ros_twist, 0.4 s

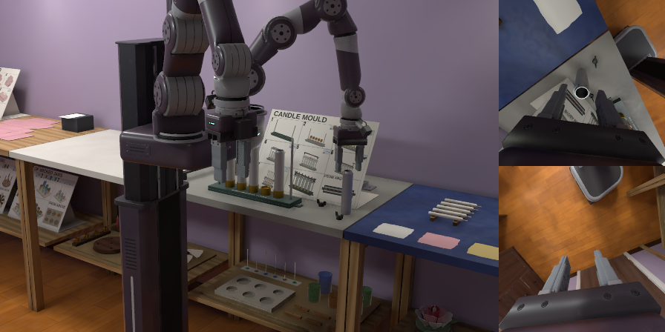R 300 -388 315, 0 0 -100, 42 91 0, 47. L 340 346 155, -1 0 -100, -82 -58 1, 54. Base. Camera 823 -1442 649, -40 88 -26, 91 42 1

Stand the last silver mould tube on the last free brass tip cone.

right_twist: {linear: {x: 0.000, y: 0.000, z: 0.000}, angular: {x: 0.00, y: 0.00, z: 0.00}}
right_gripper: {position: 0.047}
left_twist: {linear: {x: 0.001, y: -0.001, z: -0.086}, angular: {x: 0.00, y: 0.00, z: 0.00}}
left_gripper: {position: 0.054}
cmd_vel: {linear: {x: 0.000, y: 0.000}, angular: {z: 0.000}}
